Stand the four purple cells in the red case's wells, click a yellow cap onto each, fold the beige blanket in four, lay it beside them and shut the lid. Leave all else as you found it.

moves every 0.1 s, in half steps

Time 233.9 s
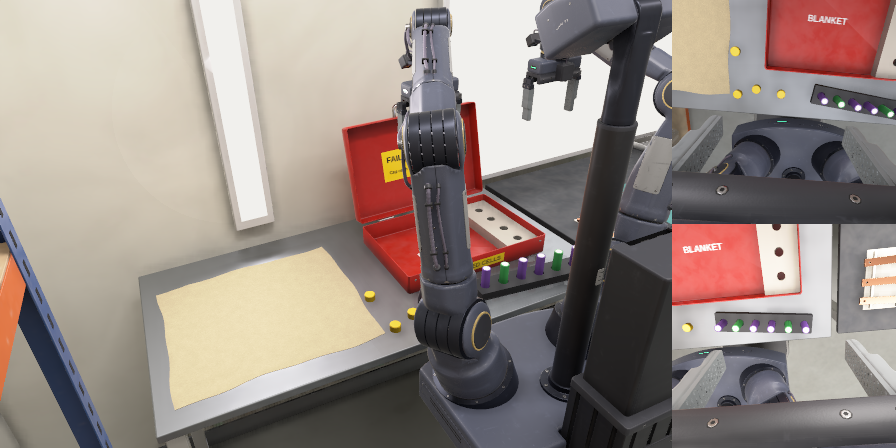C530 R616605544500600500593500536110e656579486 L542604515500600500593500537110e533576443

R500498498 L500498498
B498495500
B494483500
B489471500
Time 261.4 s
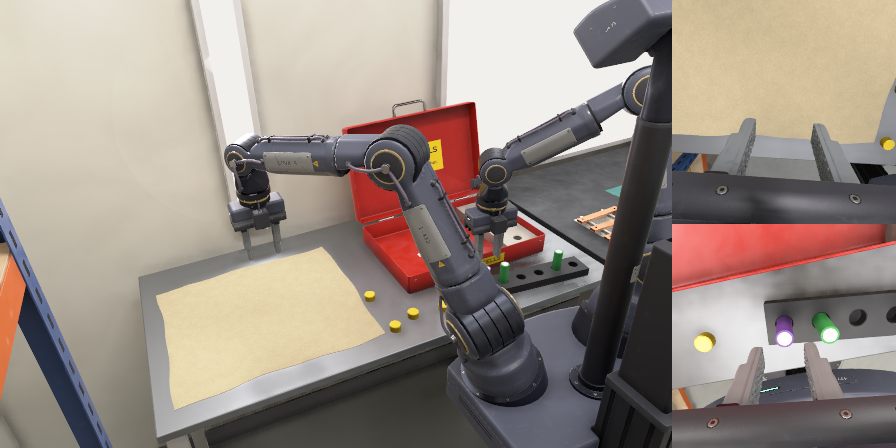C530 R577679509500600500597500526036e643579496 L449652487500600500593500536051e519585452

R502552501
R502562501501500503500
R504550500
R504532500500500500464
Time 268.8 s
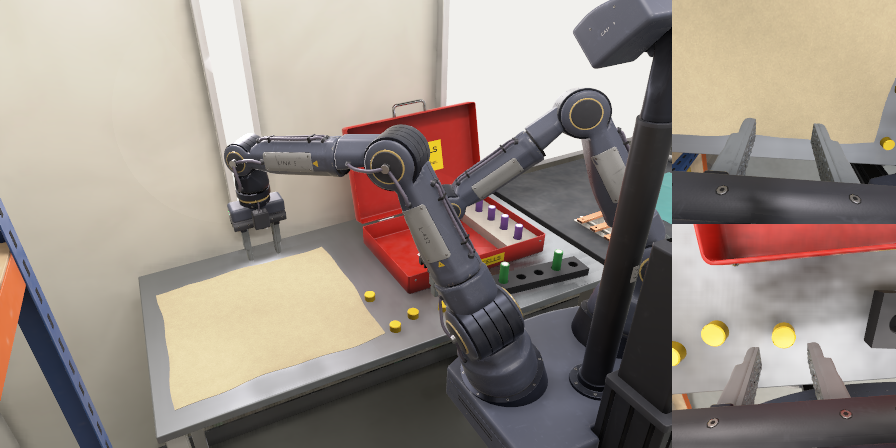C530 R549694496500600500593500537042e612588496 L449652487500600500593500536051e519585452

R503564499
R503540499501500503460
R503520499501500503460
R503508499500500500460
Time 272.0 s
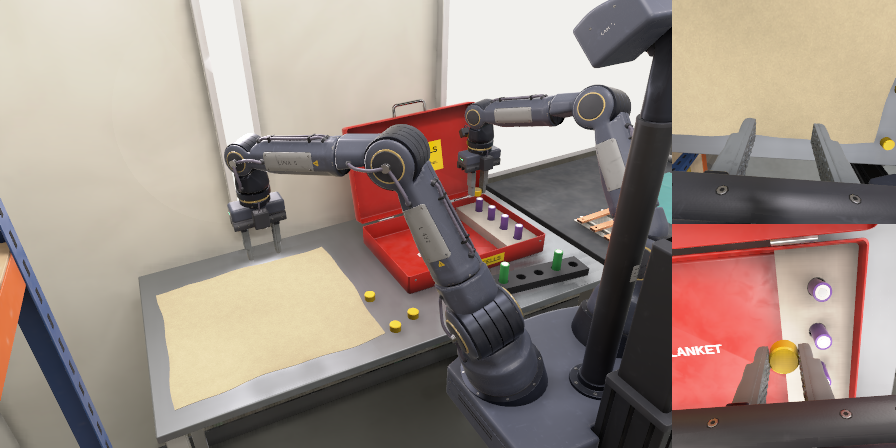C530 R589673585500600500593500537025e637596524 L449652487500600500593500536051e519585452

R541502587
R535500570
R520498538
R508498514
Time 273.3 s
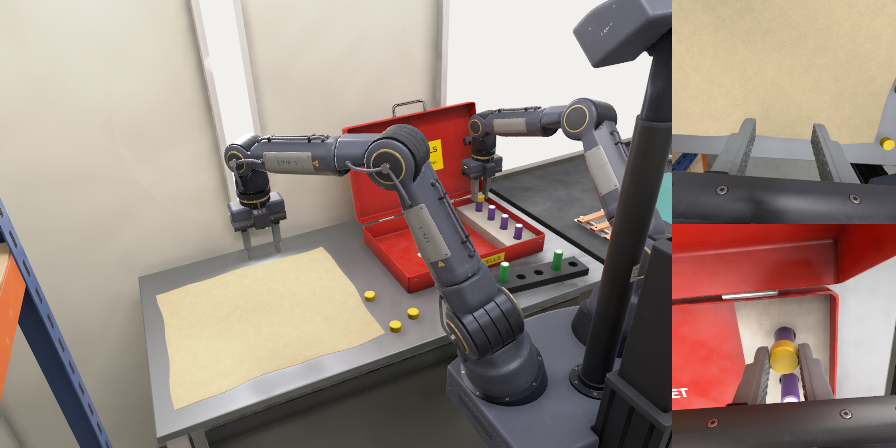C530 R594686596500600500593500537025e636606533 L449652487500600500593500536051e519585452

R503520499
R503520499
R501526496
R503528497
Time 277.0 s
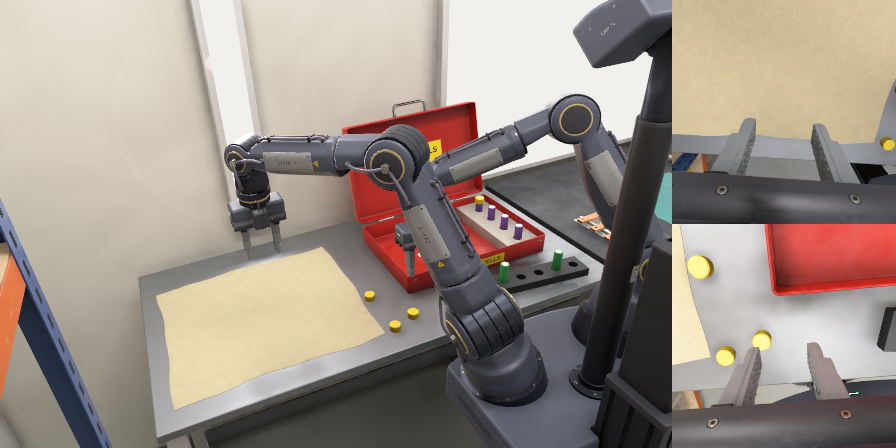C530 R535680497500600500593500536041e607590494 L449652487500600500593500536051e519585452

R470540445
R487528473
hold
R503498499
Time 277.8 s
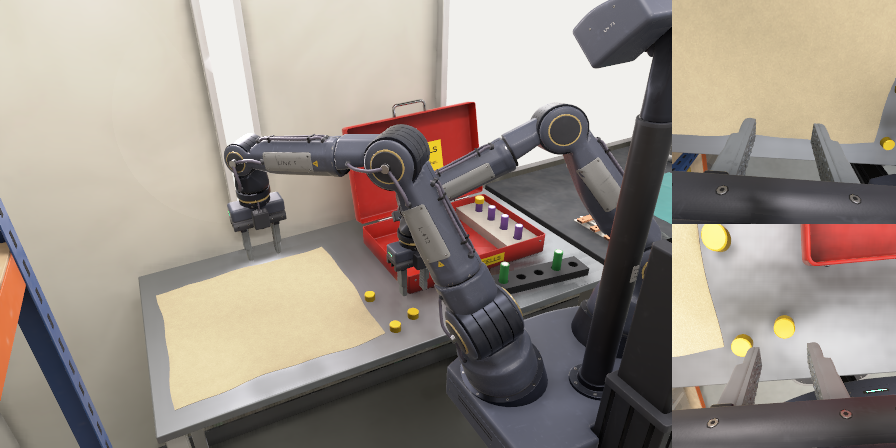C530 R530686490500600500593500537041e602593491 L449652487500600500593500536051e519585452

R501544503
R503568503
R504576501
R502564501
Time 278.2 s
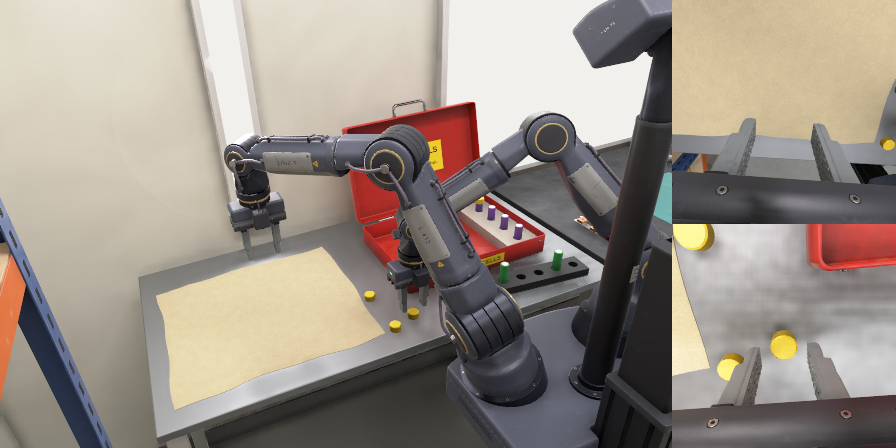C530 R531700491500600500593500537041e597597492 L449652487500600500593500536051e519585452

R503542499500500500460
R503522499500500500460
R503510499500500500460
hold
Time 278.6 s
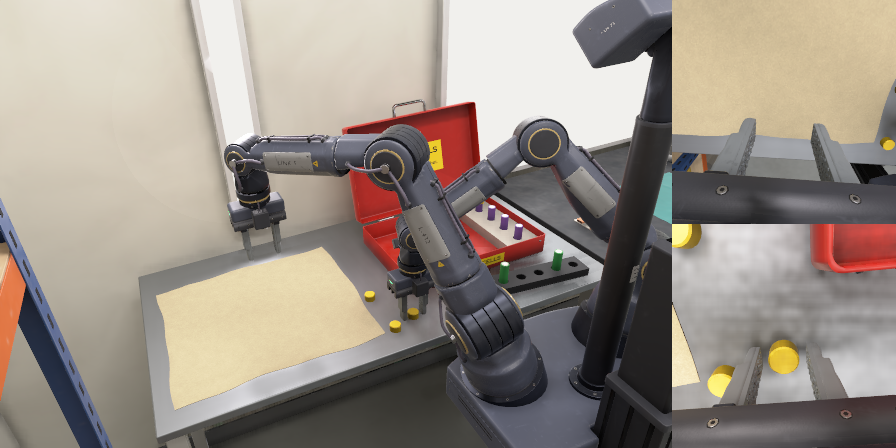C530 R531704491500600500593500537032e594599493 L449652487500600500593500536051e519585452

R503498499500500500460
hold
hold
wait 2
R501470498
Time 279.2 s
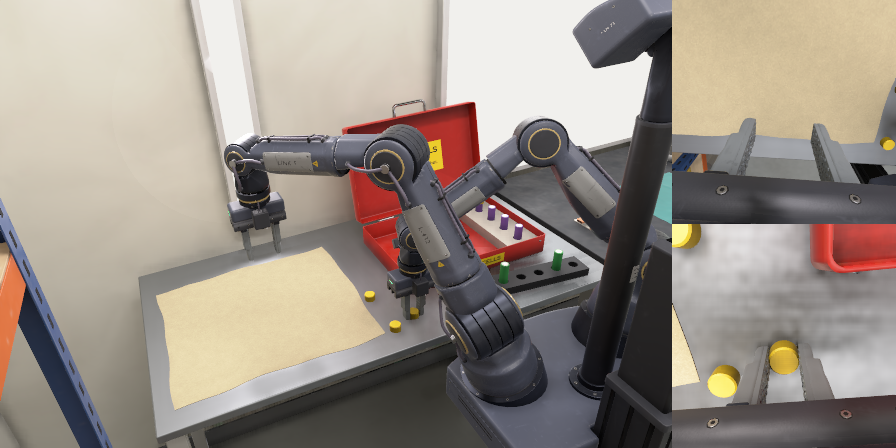C530 R531704491500600500593500537025e594599493 L449652487500600500593500536051e519585452

R503438499
R503410499
R504398501
R512394513
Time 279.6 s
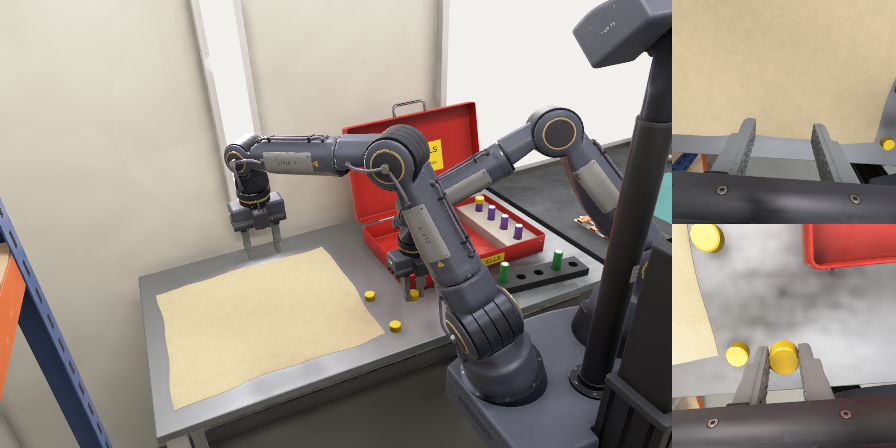C530 R531688491500600500593500536025e601593491 L449652487500600500593500536051e519585452

R524404527
R542432551
R558462572
R567486586500500500500e557488542
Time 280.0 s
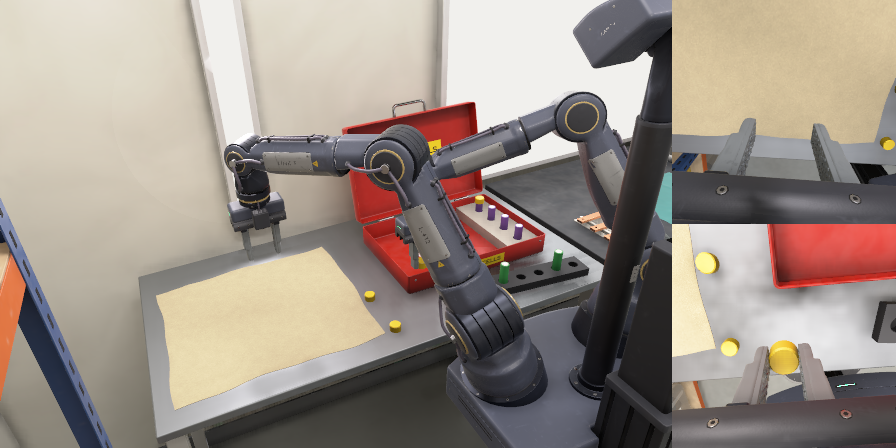C530 R538673501500600500593500537025e612588494 L449652487500600500593500536051e519585452

R570496590
R571500588
R567500586
R565500586
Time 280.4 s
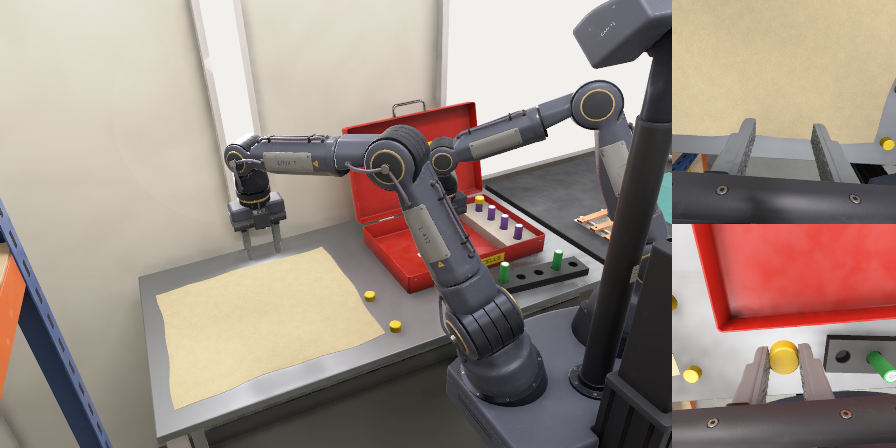C530 R552673520500600500593501537025e623586502 L449652487500600500593500536051e519585452

R569500587
R570500590
R570500585
R571500588
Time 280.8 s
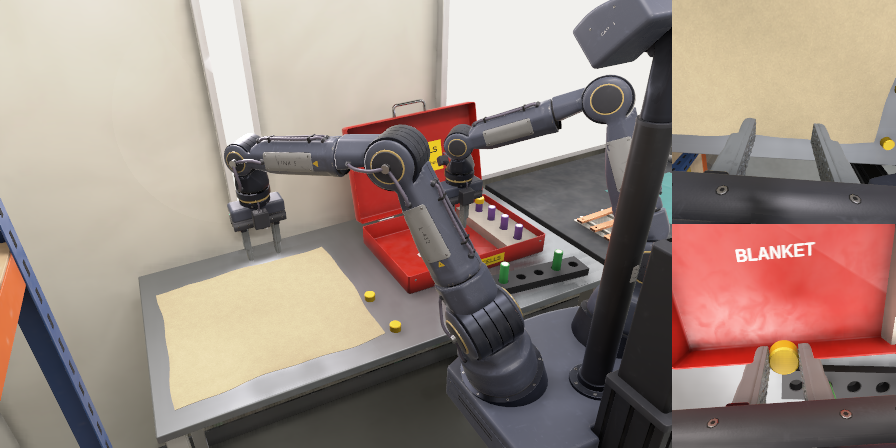C530 R566673538500600500593500537025e632586507 L449652487500600500593500536051e519585452

R567500586
R568500589
R569500587
R570500590
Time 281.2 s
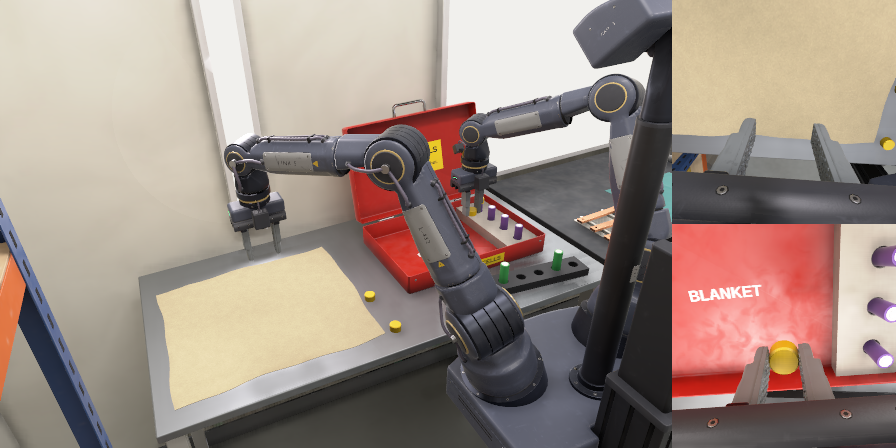C530 R580673557500600500593500537025e639588512 L449652487500600500593500536051e519585452

R569500587
R569500587
R568500585
R559500575
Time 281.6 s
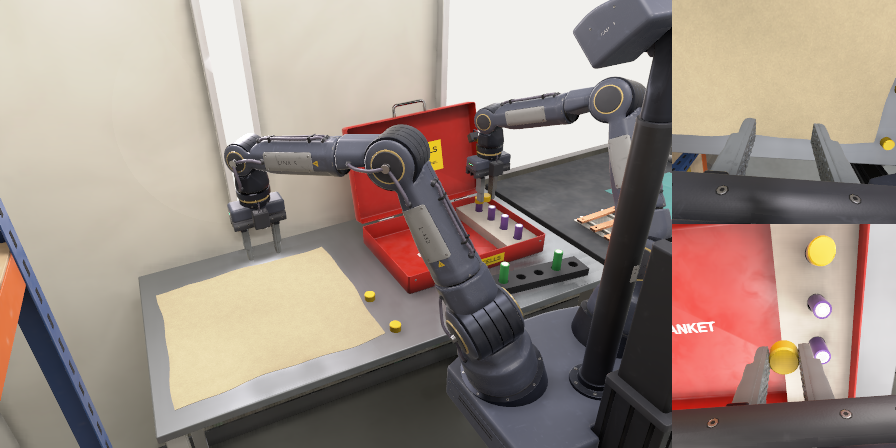C530 R594674575500600499593500537025e643591518 L449652487500600500593500536051e519585452

R546500559
R526500532
hold
hold
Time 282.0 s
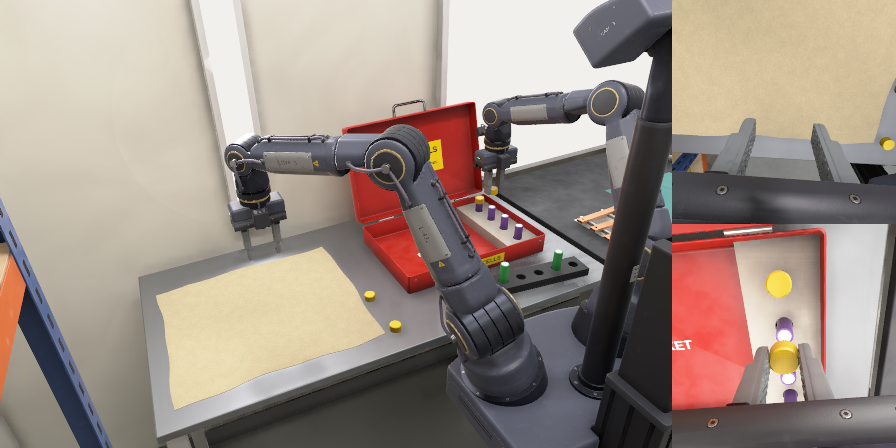C530 R600674583500600500593500537025e644594522 L449652487500600500593500536051e519585452

hold
hold
R503528497
R504554495
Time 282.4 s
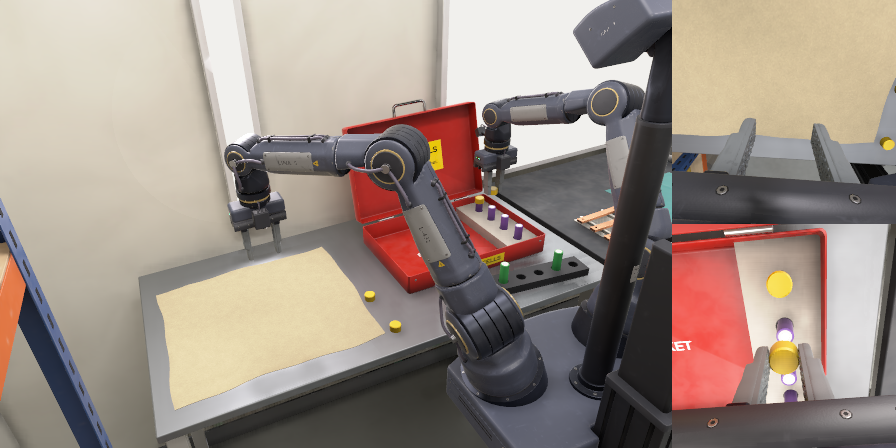C530 R600675583500600500593500537025e644594522 L449652487500600500593500536051e519585452

R504560495
R503546499
R503534499
R503530499
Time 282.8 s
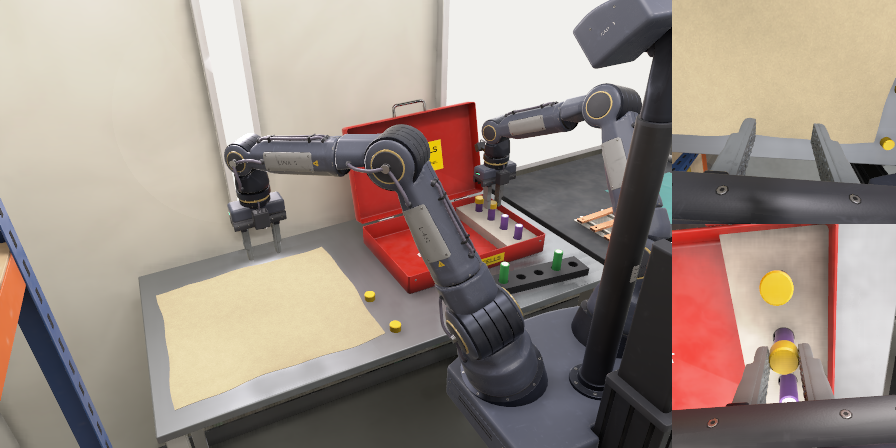C530 R600686583500600500593500537025e643596525 L449652487500600500593500536051e519585452

R501528498
R501524498
R501524498
R503522499500500500516
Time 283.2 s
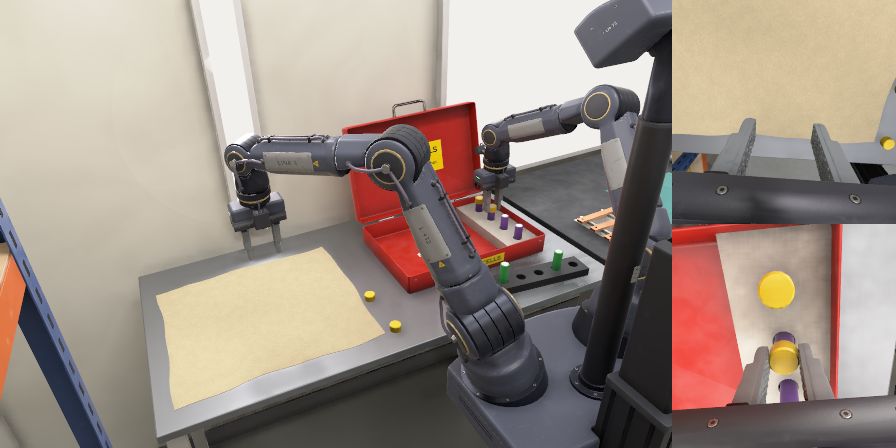C530 R600688583500600501593500537026e642597525 L449652486500600500593500536051e519585452

R503512497
R503500497
R503496497
hold
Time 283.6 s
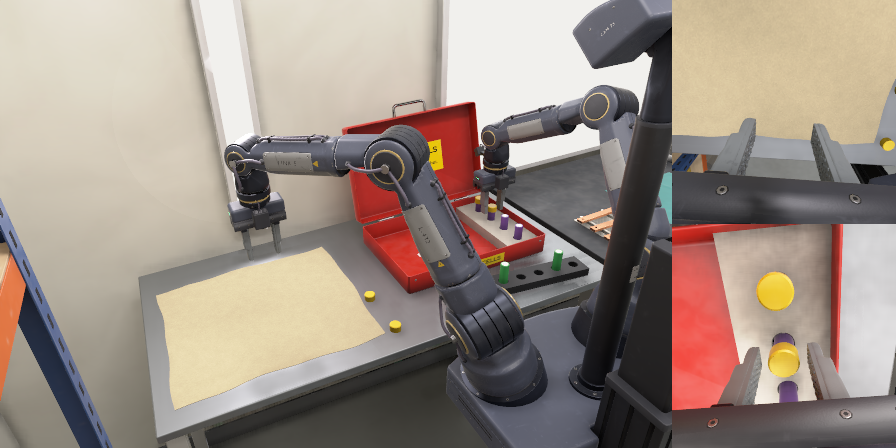C530 R600689583500600500593500536041e642597525 L449652487500600500593500536051e519586452

hold
hold
hold
hold
R497472497
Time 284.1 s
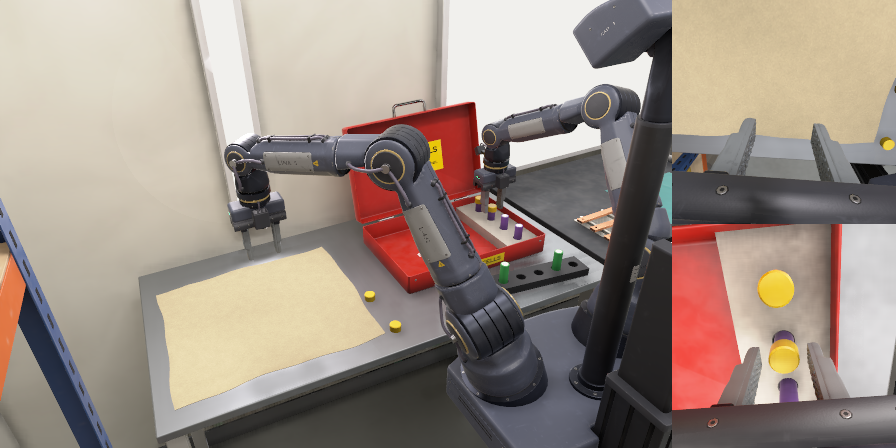C530 R600688583500600500593500537041e642597525 L449652487500600500593500536051e519585452

R489446489
R465438469
R440450451
R422472437
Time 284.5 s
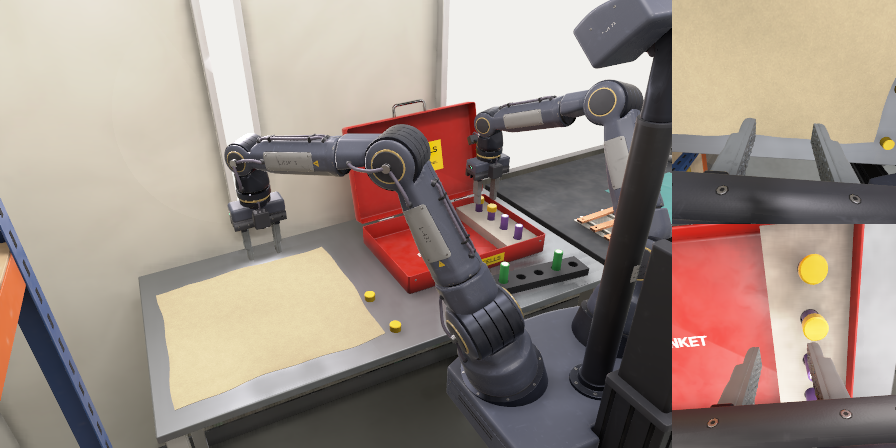C530 R591676576500600501593500537041e641593520 L449652487500600500593500536051e519585452

R417492433
R412500429
R415500432
R417500431
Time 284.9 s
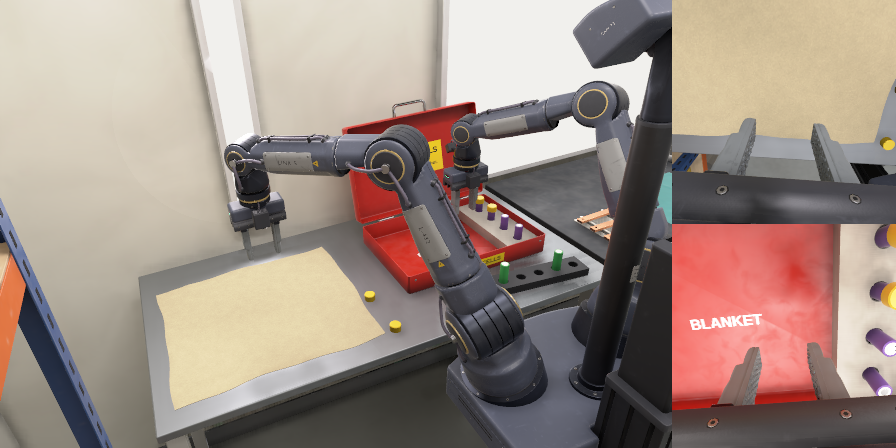C530 R573676562500600501593500536041e632591516 L449652487500600500593500536051e519585452

R416502430
R417502433
R414500430
R417500433499500502500
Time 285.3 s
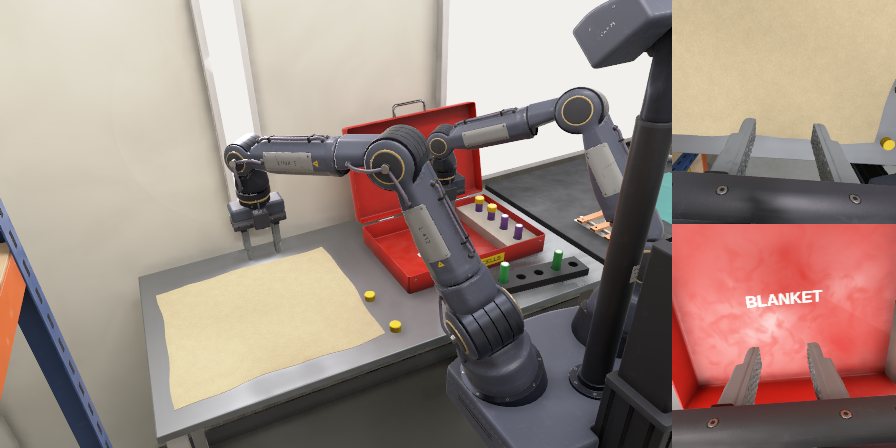C530 R555677547500600501593499536041e622592512 L449652487500600500593500536051e519585452

R416500430
R416500430
R416500430e439524485
R415500432
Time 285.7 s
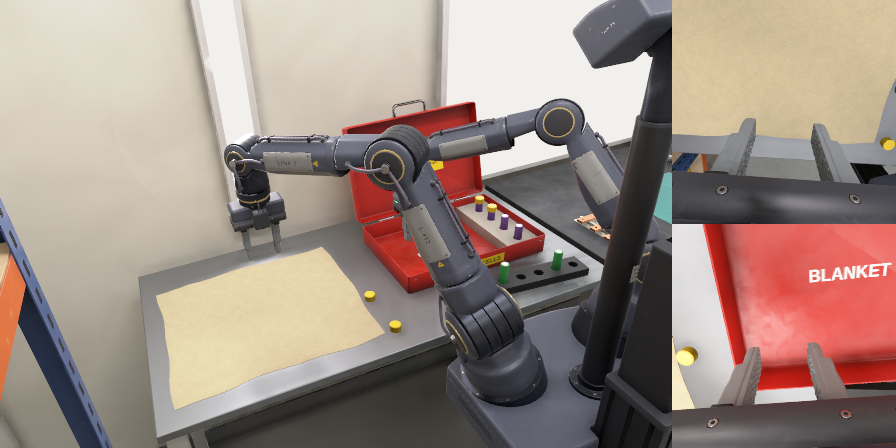C530 R536677533500600500593500536041e609596508 L449652487500600500593500536051e519585452

R417500433
R416500430
R416502430
R415512432
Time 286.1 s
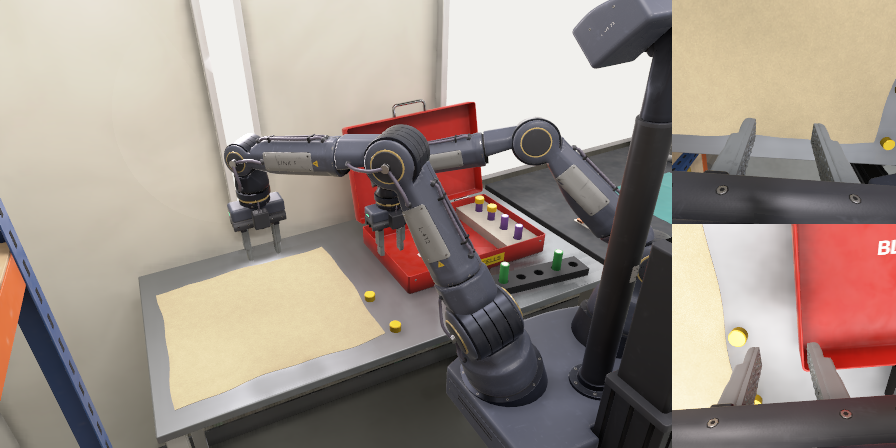C530 R518678519500600500593500537041e595603502 L449652487500600500593500536051e520585452

R420524436
R437536447
R460538465
R481526482
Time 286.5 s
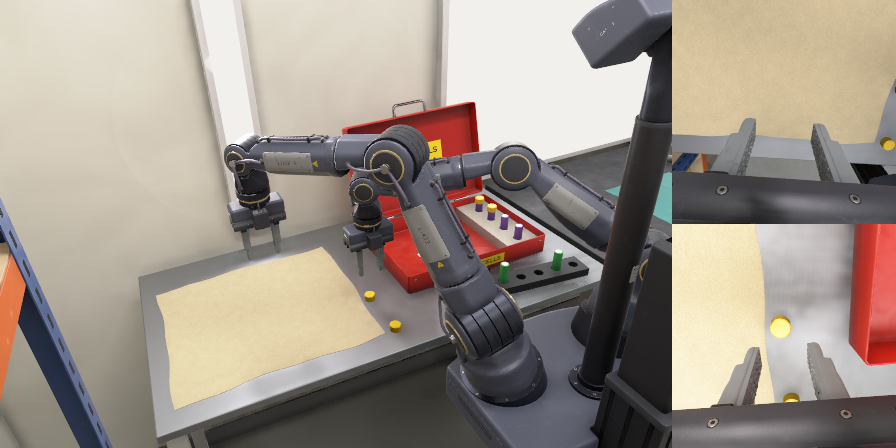C530 R506685510500600500593500537041e583613496 L449652487500600500593500536051e520585452

hold
R501498498
hold
R503502499
R504518501
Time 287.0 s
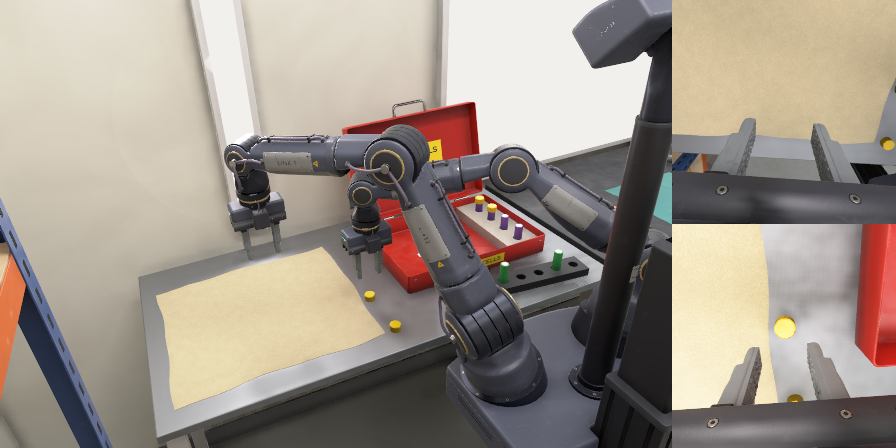C530 R506686509500600500593500537041e583614496 L449652487500600500593500536051e520585452

R503540503
R503564503
R502576501498500499500
R503564499
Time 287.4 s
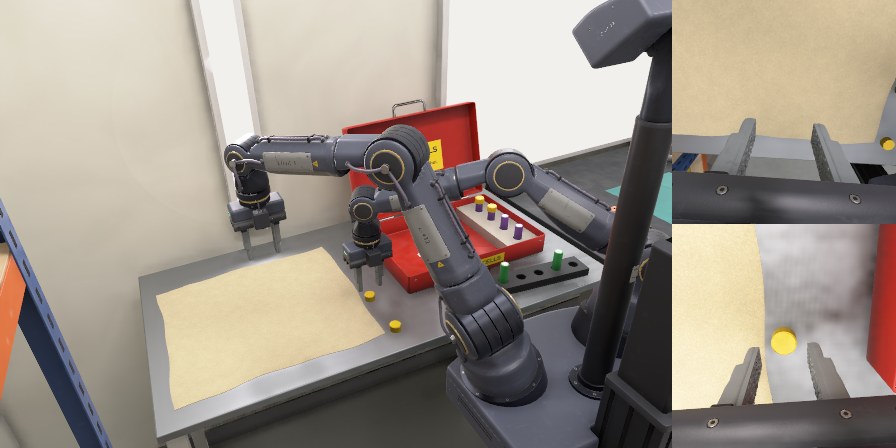C530 R506697510500600500593500537041e581618497 L449652487500600500593500536051e519585452

R503544499500500500460
R503520499501500503460
R503506499499500502460
R503500499500500500500
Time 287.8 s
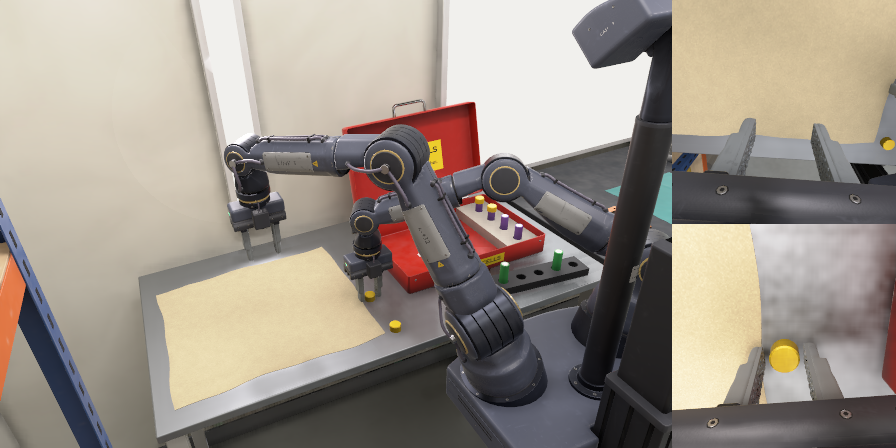C530 R506704510500600499593501537028e580620498 L449652487500600500593500536051e520585452

R503500499500500500472
hold
hold
hold
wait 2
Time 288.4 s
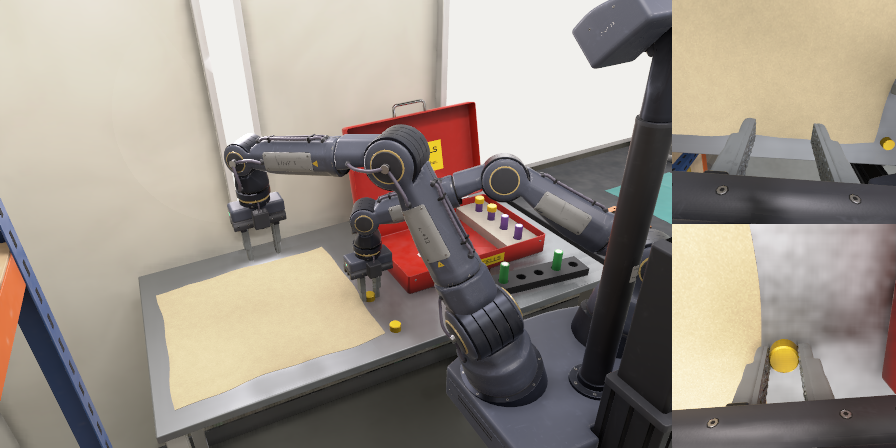C530 R506704510500600499593501537025e580620498 L449652487500600500593500536051e519585452

R503470499
R503438499
R503408499
R506398500
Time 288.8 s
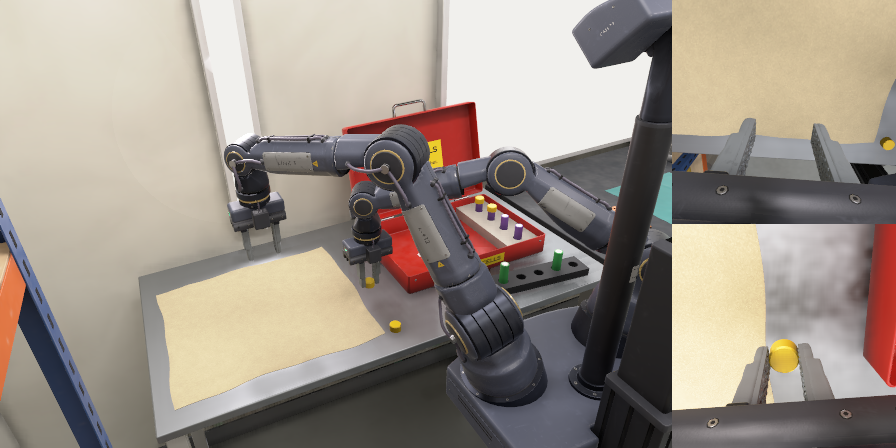C530 R506690510499600499593501537025e582616497 L449652487500600500593500536051e520585452

R516394508
R533400519
R560434534
R582464547
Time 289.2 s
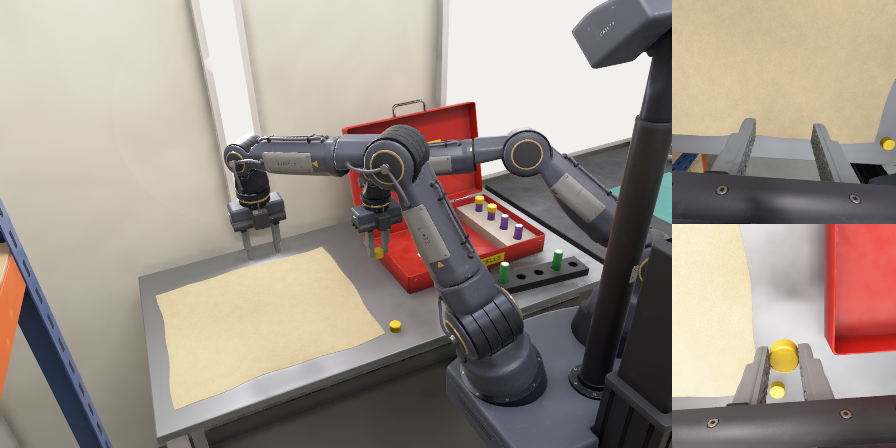C530 R515674515499600499593501537025e589607498 L449652487500600500593500536051e520585452

R595488554
R597496555
R600500557
R599498554
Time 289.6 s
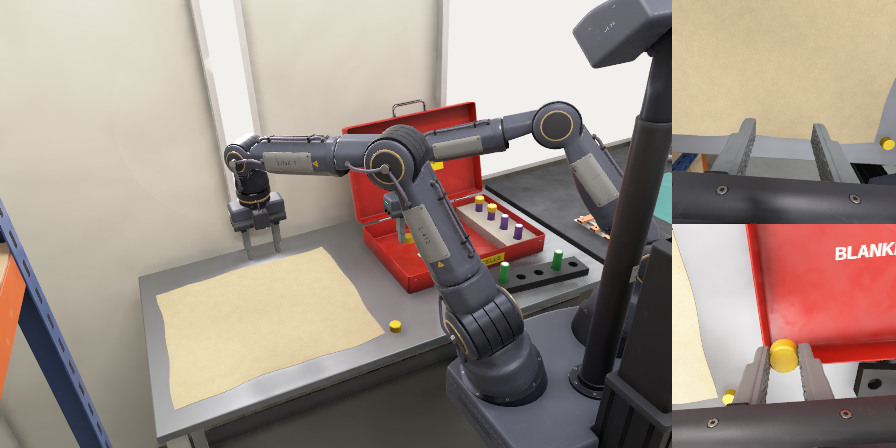C530 R534673527499600499593501537025e606596504 L449652487500600500593500536051e519585452

R597498553e571472526
R598500556e571478526
R598500556
R598500556
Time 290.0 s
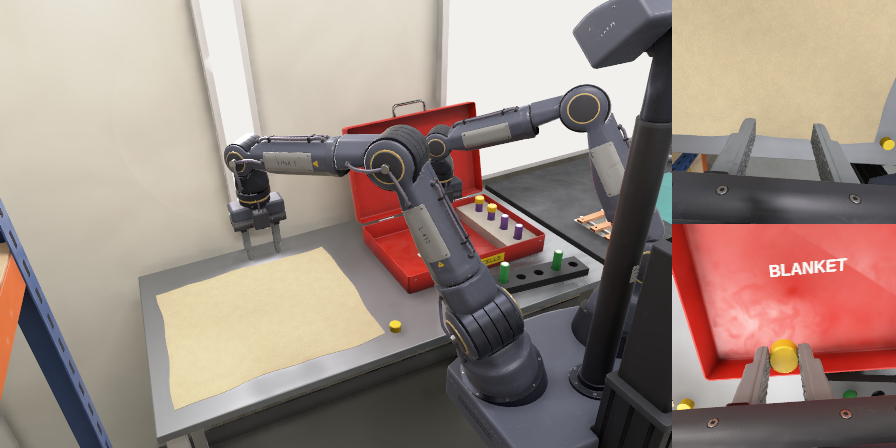C530 R554673539499600499593501537025e621590509 L449652487500600500593500536051e519585452

R597500555
R598500556
R597500555
R597500555
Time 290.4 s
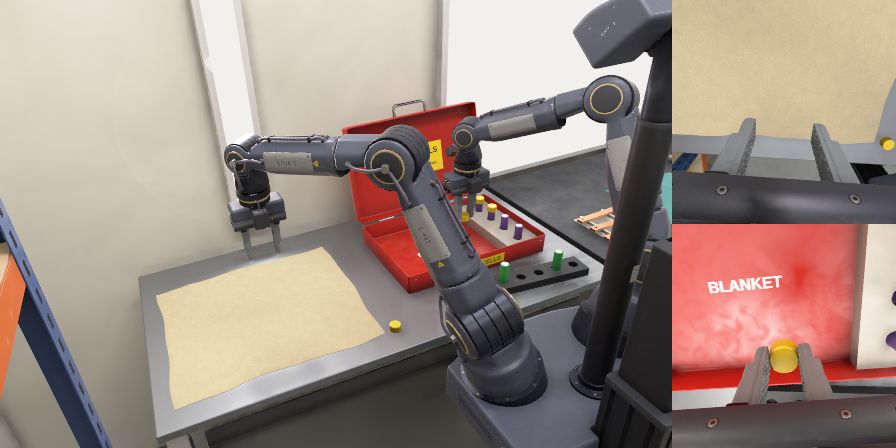C530 R575673551499600499593501537025e635587510 L449652487500600500593500536051e519585452

R598500556
R597500555
R600500557
R595500554
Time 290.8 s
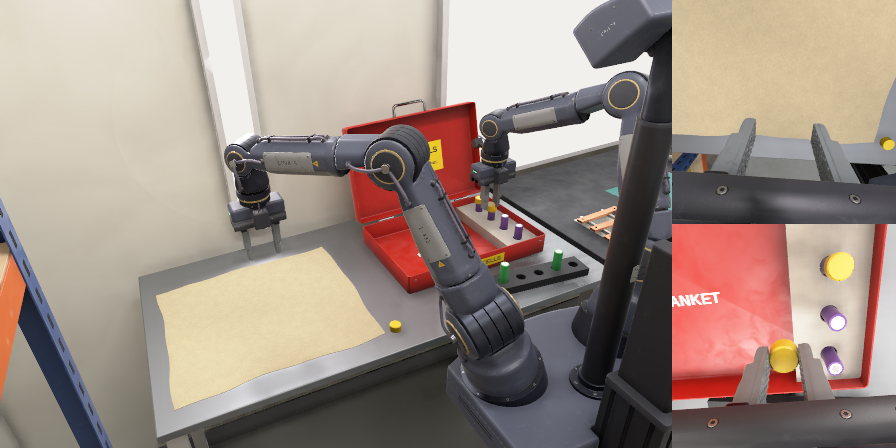C530 R595674563499600499593501537025e646586511 L449652487500600500593500536051e519585452

R582500547
R565500536
R536500518
R515498506
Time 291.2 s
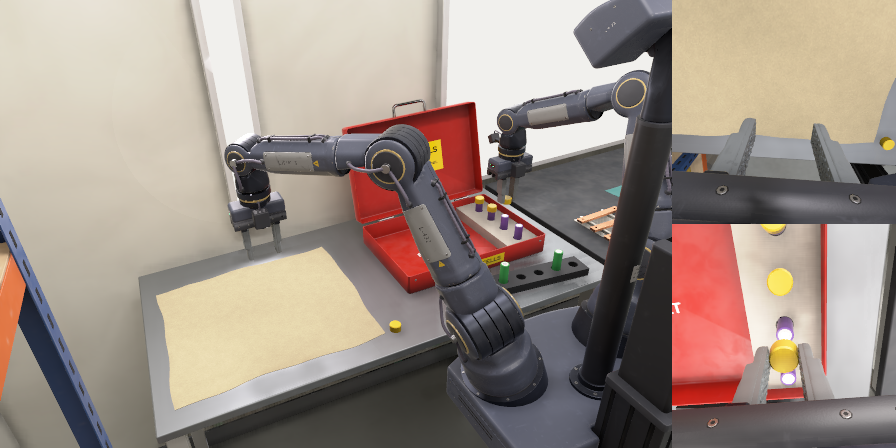C530 R606674569499600499593501537025e651587512 L449652487500600500593500536051e519585452

hold
hold
hold
hold
R501528498
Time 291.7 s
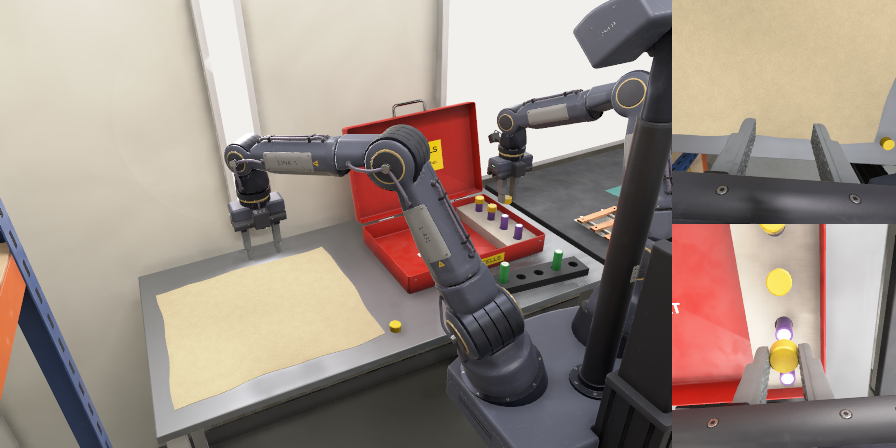C530 R605674569500600499593501537025e651587512 L449652487500600500593500536051e519585452

R501554498503500499500
R503558499
R501544498
R501534498
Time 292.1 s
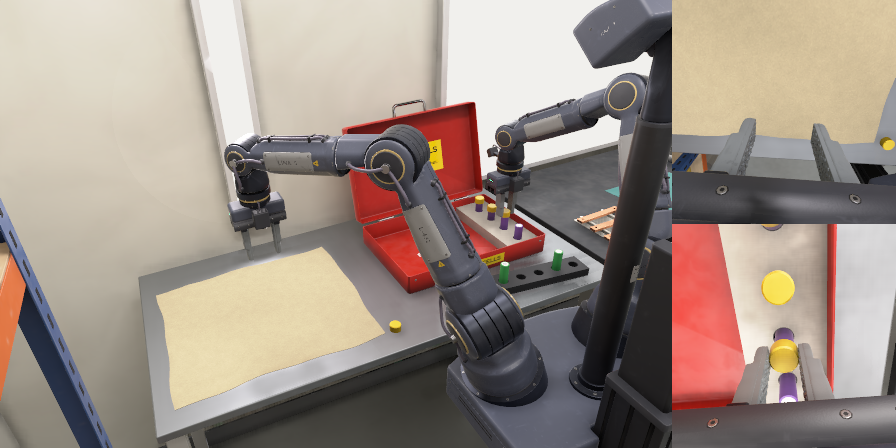C530 R605685569500600500593500537025e649589515 L449652487500600500593500536051e519585452

R501530496
R503526499
R503528499
R503528499
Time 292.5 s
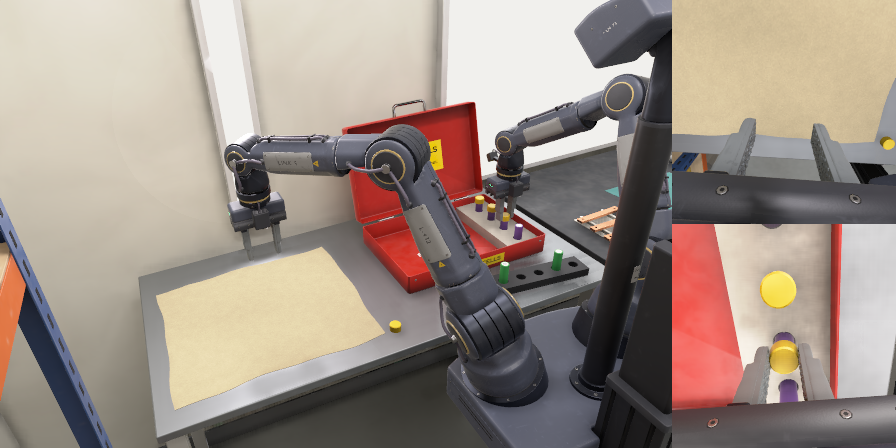C530 R605688569500600501593499536025e648589516 L449652486500600500593500536051e519585452

R503524497498500499517
R503510497
R503500497
R503492499
